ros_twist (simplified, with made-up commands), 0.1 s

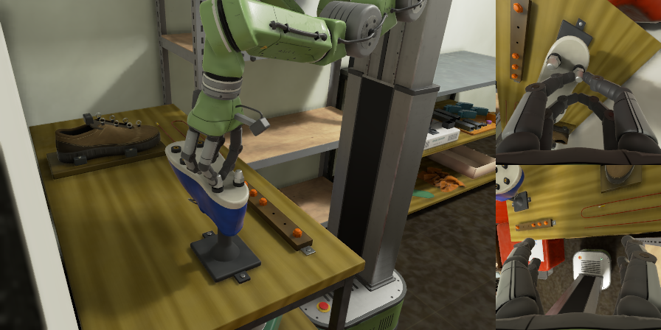R 344 -163 268, 37 32 -87, 0 -94 -34, 126, tips 18 -74 147, 18 74 147, -18 74 147, -18 -74 147. L 634 313 201, 8 -15 -99, 89 46 1, 8, tips 19 12 146, 18 -12 146, -18 -5 143, -18 5 143. Base. Camera 872 878 538, -43 -77 -47, -88 47 2

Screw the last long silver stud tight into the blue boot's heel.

right_twist: {linear: {x: 0.000, y: 0.000, z: 0.000}, angular: {x: 0.00, y: 0.00, z: 0.00}}
right_gripper: {position: 0.126}
right_thumb: {thumb_x: 0.000, thumb_y: 0.000, thumb_z: 0.000}
right_index: {index_x: 0.000, index_y: 0.000, index_z: 0.000}
right_middle: {middle_x: 0.000, middle_y: 0.000, middle_z: 0.000}
right_ring: {ring_x: 0.000, ring_y: 0.000, ring_z: 0.000}
left_twist: {linear: {x: -0.025, y: -0.002, z: -0.001}, angular: {x: 0.04, y: -0.01, z: -1.64}}
left_gripper: {position: 0.000}
left_thumb: {thumb_x: 0.000, thumb_y: 0.000, thumb_z: 0.000}
left_index: {index_x: 0.000, index_y: 0.000, index_z: 0.000}
left_middle: {middle_x: 0.000, middle_y: 0.000, middle_z: 0.000}
left_ring: {ring_x: 0.000, ring_y: 0.000, ring_z: 0.000}
cmd_vel: {linear: {x: 0.000, y: 0.000}, angular: {z: 0.00}}
